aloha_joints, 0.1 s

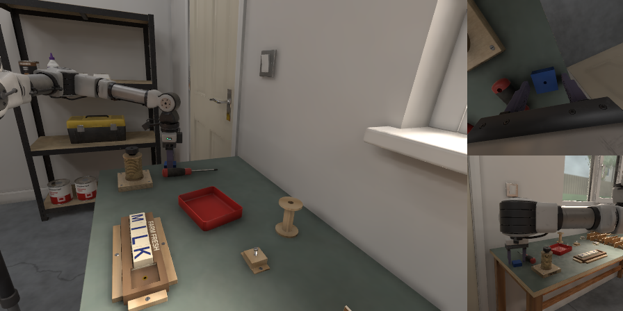R joints -78 92 98 108 91 83 163, 674 198 824, -2 1 -100, 22 98 0, 64. Torso joints 612. Base. Camera 527 -677 1170, 40 85 -34, 91 -41 5
[-1.357, 1.598, 1.707, 1.880, 1.582, 1.449, 2.841, 0.58, 0.612, 0.000, 0.000, 0.000]

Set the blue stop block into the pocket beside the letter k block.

[-1.358, 1.599, 1.706, 1.881, 1.582, 1.449, 2.840, 0.22, 0.612, 0.000, 0.000, 0.000]
